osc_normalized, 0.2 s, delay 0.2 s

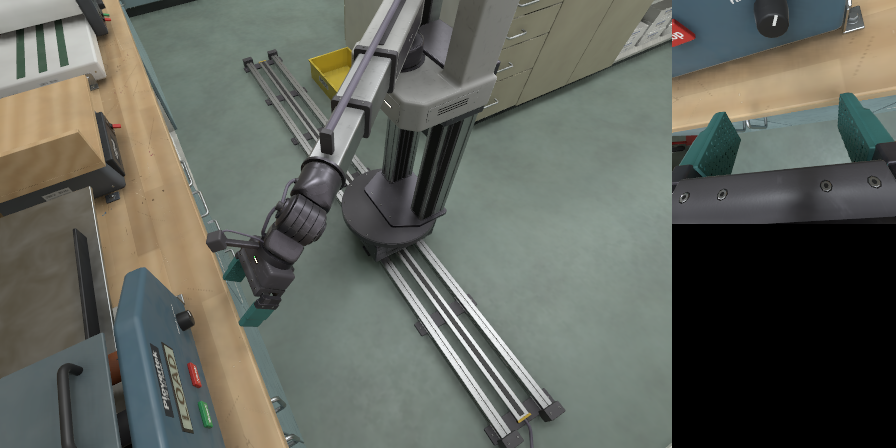R 688 483 950, 75 9 -66, 0 -99 -14, 94. Camera 640 789 1537, -24 -51 -83, -88 47 -3

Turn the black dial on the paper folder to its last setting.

[-0.064, -0.005, -0.002, -0.037, -0.002, -0.001, -0.99]
